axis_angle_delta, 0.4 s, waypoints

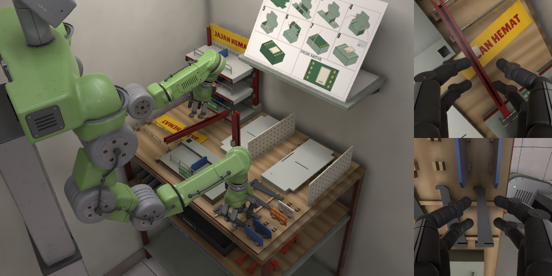R 435 -192 900, 0 0 -100, -97 -25 0, 30, tips 18 -23 147, 18 23 147, -18 24 147, -18 -23 147. L 544 288 997, -21 30 -93, 42 89 19, 34, tips 19 25 146, 18 -25 147, -18 -24 147, -18 25 146. Base. Camera -83 -1019 2062, 35 68 -64, 86 -50 -6

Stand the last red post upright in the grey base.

right position: 0.0 0.0 0.0; gripper: 3.0; thumb: 0.0 0.0 0.0; index: 0.0 0.0 0.0; middle: 0.0 0.0 0.0; ring: 0.0 0.0 0.0
left position: 1.5 0.7 -3.2; rotation: -0.36 -0.40 0.84 27.1; gripper: 3.4; thumb: 0.0 -0.1 0.0; index: 0.0 0.0 0.0; middle: 0.0 0.0 0.0; ring: 0.0 0.1 0.0
base: -0.1 0.0 0.0
